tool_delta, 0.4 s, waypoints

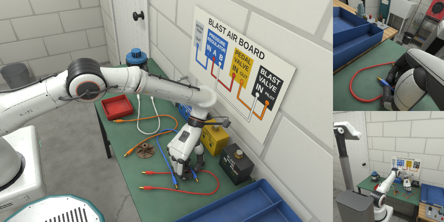R 105 794 512, 21 95 -24, -77 1 -64, 4, tips 25 43 154, 27 75 157, 9 62 105, -14 57 94, -30 56 85. Base. Camera 796, 1 67 74, 100 -1 0

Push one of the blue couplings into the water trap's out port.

R507501481499500500497t500511498i501491496m500500495r500500496l500500496 B500500500
